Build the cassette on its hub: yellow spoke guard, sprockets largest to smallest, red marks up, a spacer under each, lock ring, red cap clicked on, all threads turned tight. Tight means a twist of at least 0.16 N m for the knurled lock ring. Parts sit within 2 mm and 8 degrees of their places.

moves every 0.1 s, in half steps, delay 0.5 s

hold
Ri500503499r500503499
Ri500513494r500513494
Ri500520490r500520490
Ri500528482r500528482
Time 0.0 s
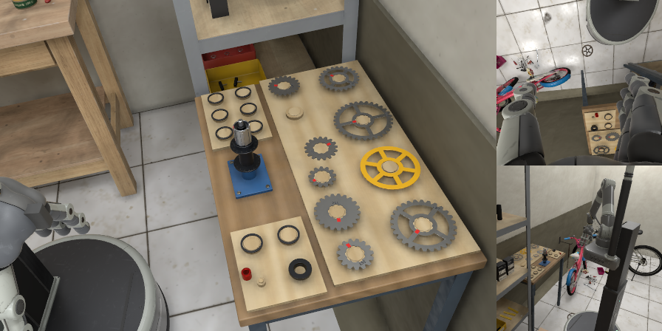C546 R414636333500600500500500600152t500408676i530590678m500590678r470590678e368487368

Ri500522485r500522485
Ri500515489r500515489
Ri500508494r500508494
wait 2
B504500500
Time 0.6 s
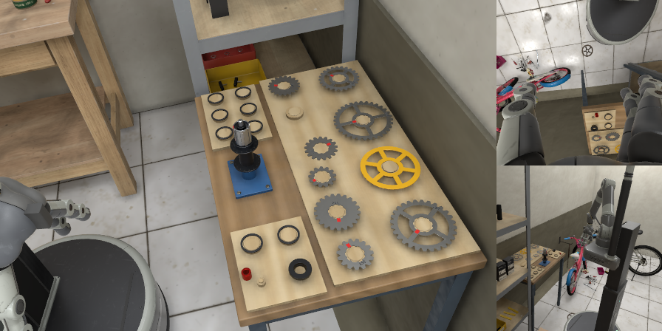C546 R414636333500600500500500600152t500407676i530613666m500590678r470613666e368487368

B514500500
B527500500
B540500500
B550500500
B556500500
B559500500
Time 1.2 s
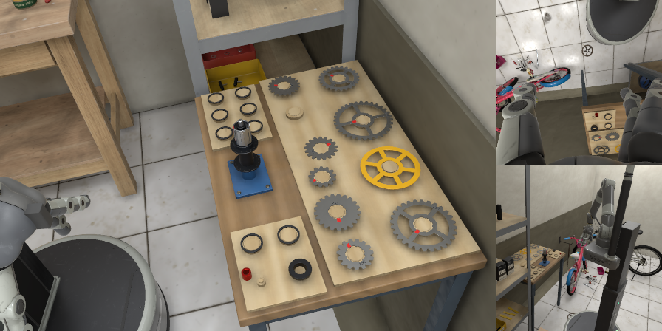C546 R414636333500600500500500600152t500407676i530624658m500590678r470624658e368487368

B559500500
B556500500
B550500500
B541500500
B529500500
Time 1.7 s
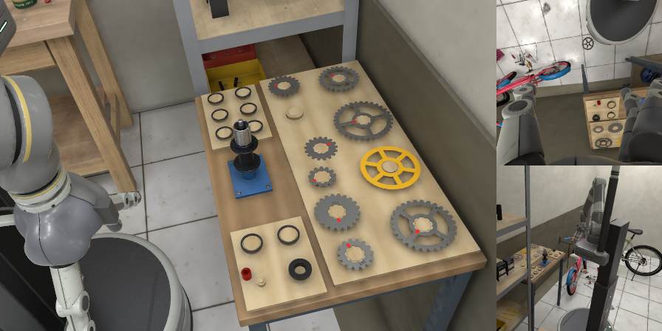C546 R437636333500600500500500600152t500407676i530624658m500590678r470624658e391487368

B515500500
hold
hold
hold
hold
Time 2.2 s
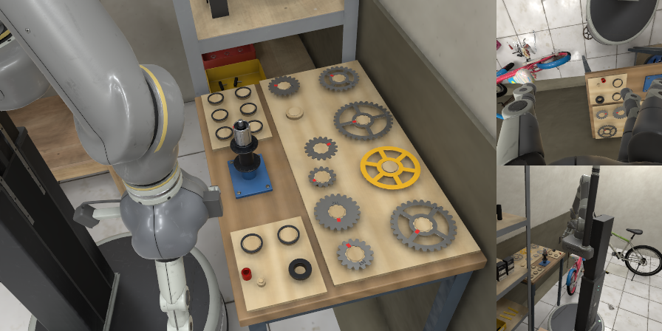C546 R467636333500600500500500600152t500407676i530624658m500590678r470624658e420487368

hold
R498508500e500508500
R498522500e500522500
R500536500e500536500
R502546500e502544498
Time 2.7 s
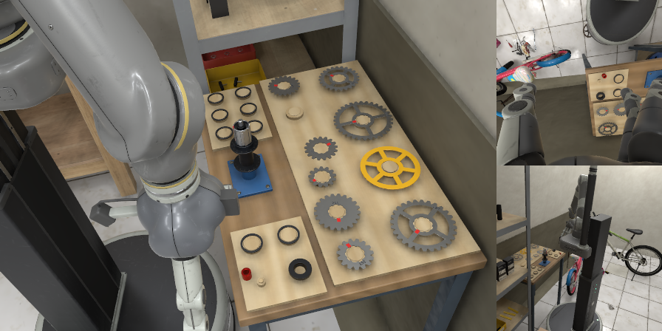C546 R470636333500600500500500600152t500407676i530624658m500590678r470624658e424487368

R500552500e505548494
R500546500e502544498
R500540500e500540500
R500536500e500538502
R500538500e500538500
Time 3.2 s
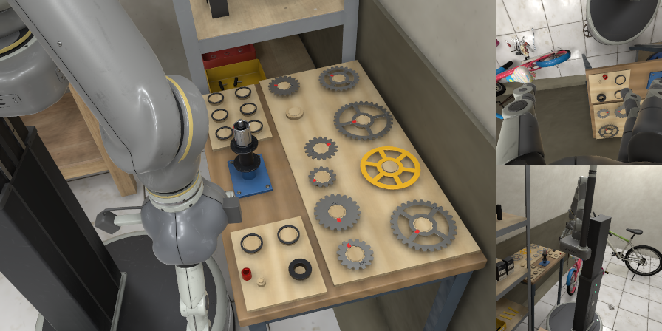C546 R470641333500600500500500600152t500407676i530624658m500590678r470624658e424491368

R500538500e498538500
R500538500e500538500
R500534500e498536504
R500522500e493530507
hold
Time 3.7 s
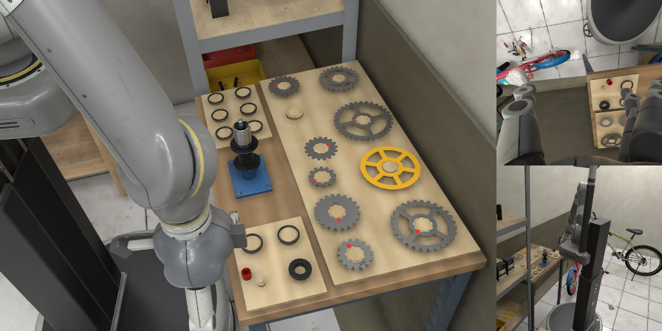C546 R470653333500600500500500600152t500407676i530624658m500590678r470624658e425504367

hold
hold
hold
hold
R507502509500498500500t500506500m500494500
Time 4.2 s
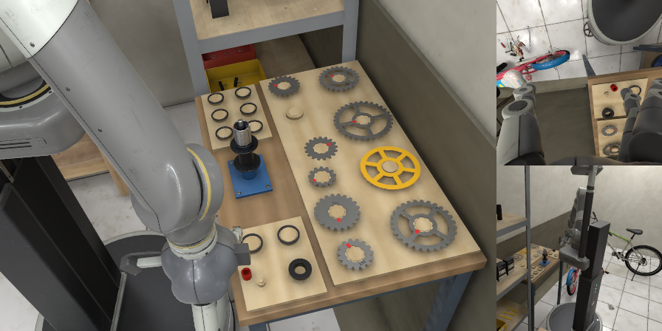C546 R470663333500600500500500600152t500407676i530624658m500590678r470624658e424514368

R518504520500496500500t500512500m500488500
R534506536500492500500
R549506550500488500500t500510499m500490499
R563508563500484500500t500508499m500490499
R570508572500482500500t500507500m500489500
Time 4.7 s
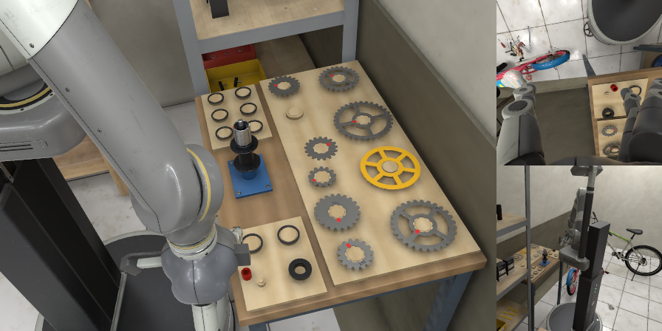C546 R470663333500600500500500600152t500407676i530624658m500590678r470624658e424514368

R572508574500482500500t500507500m500488500
R572508574500482500500t500507500m500487500
R572510574500480500500t500507500m500488500
R572508572500480500500t500508500m500488500
R572508574500480500500t500508499m500488500
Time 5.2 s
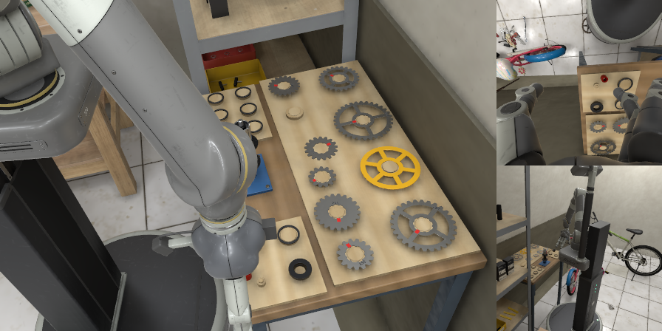C546 R481664344500600500491500600128t500422676i530624658m500574678r470624658e430515372

R572508574500480498500t500509500m500488497
R572508574500480498500t500509499m500488491
R572508572500480498500t500510500m500487485
R572508572500480500500t500510500m500495493
R572510574500482500500t500510500m500496492
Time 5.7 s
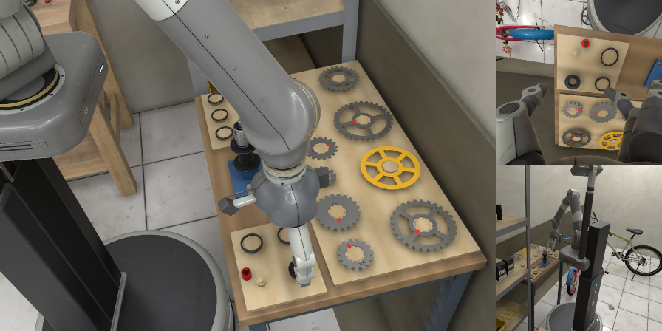C546 R501667365499600500472500596101t500431676i530624658m500556678r470624658e443519379

R572512574500482498500t500511495
R572512574500482498500t500512490
R572514572500484498500t500512485
R570516572500486498500t500509493m500497498
R567516570500486498500t500505502i500498502m500491497r500498502
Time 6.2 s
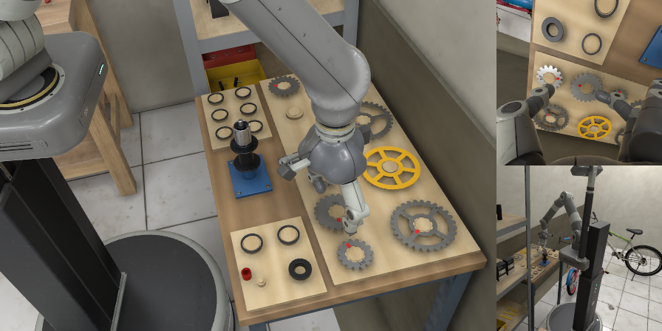C546 R522669386499600500454500589070t500444676i530624658m500537666r470624658e456527387

R561516563500488498500t500498502i500501499m500500499r500501499
R549520550500490498500t500500495m500502501
R536522536500492498500
R520520518i500502498r500502498
R508516505
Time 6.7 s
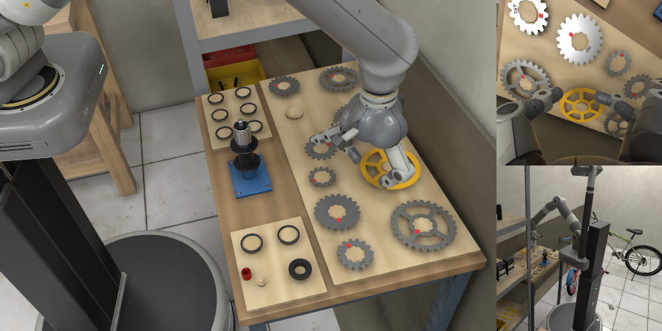C546 R542673406499600500441499581051t500461664i530624658m500535662r470624658e468539396

R500510498m500501500
Ri500503497r500503497
R500500500500500500500i500503497r500503497
hold
hold
